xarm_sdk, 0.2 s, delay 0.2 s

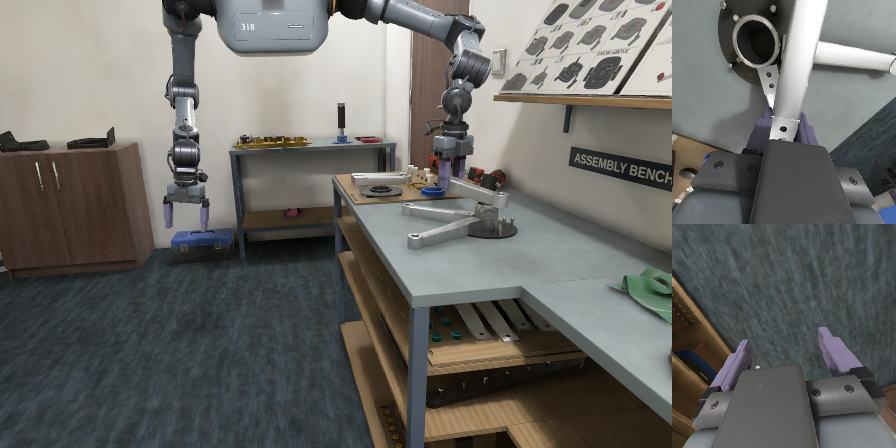R 171 -295 -10, 4 -11 -99, -21 -97 10, 94. L 371 428 115, -1 -1 -100, 32 -95 0, 34. Base. Camera 1425 -28 363, -94 13 -30, 15 99 -3
right.set_servo_cartesian([171.1, -295.3, -9.7, 174.0, -3.4, -11.6])
right.set_gripper_position(850)
left.set_servo_cartesian([371.0, 427.8, 115.1, 180.0, 0.9, 18.5])
left.set_gripper_position(305)
base.move(0.0, 0.0, 0.0)

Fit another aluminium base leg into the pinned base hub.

right.set_servo_cartesian([171.4, -295.0, -9.8, 174.0, -3.4, -11.6])
left.set_servo_cartesian([469.5, 486.6, 109.9, 180.1, 0.3, 7.1])
left.set_gripper_position(0)
base.move(0.1, -0.1, 0.0)
